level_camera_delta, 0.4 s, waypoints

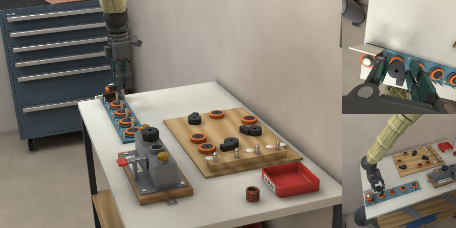R -201 587 1766, 0 100 0, 28 0 -96, 47. Camera 686, -2 38 93, 100 6 0

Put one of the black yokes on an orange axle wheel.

R488511496500500500490
